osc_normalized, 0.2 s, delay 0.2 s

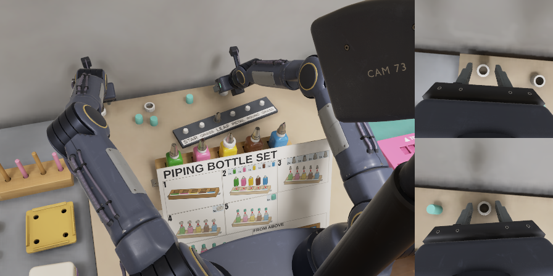R 773 -137 31, 61 11 -79, 18 -98 0, 52. L 773 287 47, 50 1 -87, 1 -100 0, 52. Base. Camera -133 235 951, 59 -21 -78, -28 -96 5

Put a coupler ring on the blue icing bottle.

[0.002, -0.001, -0.006, 0.000, 0.000, 0.000, 0.79, 0.000, 0.000, 0.000, 0.000, 0.000, 0.000, 0.05, 0.000, 0.000, 0.000]
